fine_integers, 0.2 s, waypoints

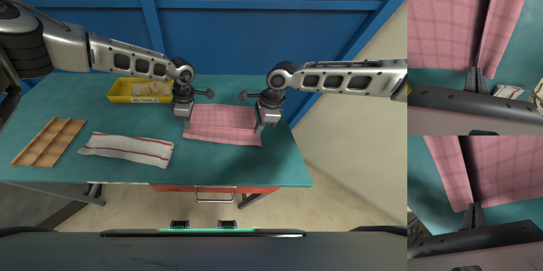R 426 -207 889, -10 0 -99, 99 -9 -10, 3. L 451 62 887, -10 0 -99, -99 11 10, 3. Base. Head 0 55. Camera 112 0 1300, 57 0 -82, 0 -100 0
42588,-20659,88854,-22700,-20674,1143,297,45072,6232,88723,20393,-22863,-1078,285,0,0,0,-15,9597

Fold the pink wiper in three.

41366,-20416,90200,-22777,-20751,984,619,42120,6587,91576,20463,-22907,-926,549,0,0,9,-15,9488
